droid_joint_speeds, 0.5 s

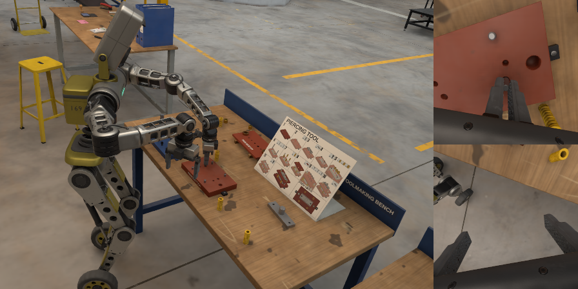R joints 128 76 -124 113 -80 90 -26, 375 -360 191, 0 0 -100, 87 -50 0, 110. L joints 90 -13 -114 47 -72 73 -125, 498 -89 56, -1 0 -100, 4 100 0, 9. Torso joints 415. Base. Camera 322 -1542 1032, 13 85 -51, 99 -9 10

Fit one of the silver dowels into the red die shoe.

[0.00, 0.00, 0.00, 0.00, 0.00, 0.00, 0.00, 0.00, -0.05, -0.02, -0.02, -0.04, -0.02, -0.02, -0.02, 1.00, 0.000, 0.000, 0.000, 0.000]
